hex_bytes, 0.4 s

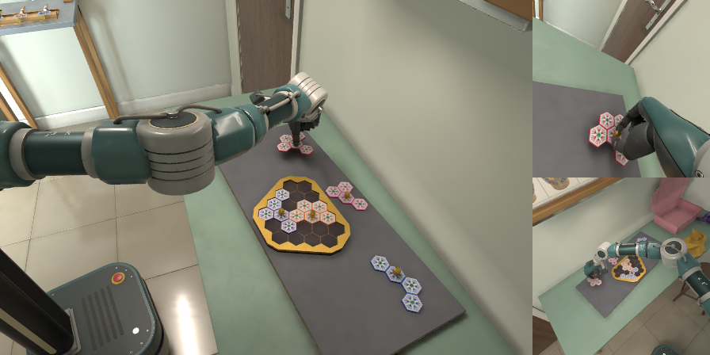R 78 576 700, 1 100 0, 15 0 99, 4, tips 15 31 124, 16 57 126, 7 44 71, -10 40 63, -22 39 57. Camera 636, 0 72 69, 100 0 0

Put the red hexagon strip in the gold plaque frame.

7AF5647837EE823D63FFF800800800800800800800800800800800800800800800
